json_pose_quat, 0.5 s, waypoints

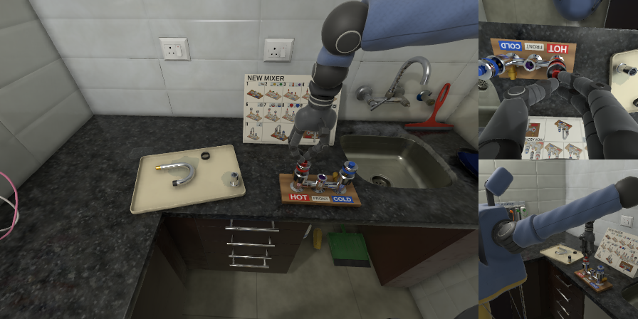R 599 -271 168, -1 1 -100, 17 99 1, 0, tips 0 -11 176, 15 9 178, -15 8 177. Base. Head -6 44. Camera 137 -15 618, 71 -7 -70, -10 -99 0
{"arm": {"position": [0.599, -0.271, 0.168], "rotation": [0.004, -0.083, -0.997, -0.005], "gripper": 0.000, "thumb": [0.000, -0.011, 0.176], "index": [0.015, 0.009, 0.178], "middle": [-0.015, 0.008, 0.177]}, "base": [0.000, 0.000, 0.000], "head": [-0.102, 0.766]}

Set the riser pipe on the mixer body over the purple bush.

{"arm": {"position": [0.599, -0.272, 0.168], "rotation": [0.002, -0.083, -0.997, -0.004], "gripper": 0.016, "thumb": [0.000, -0.020, 0.176], "index": [0.015, 0.020, 0.179], "middle": [-0.015, 0.018, 0.178]}, "head": [-0.100, 0.766]}
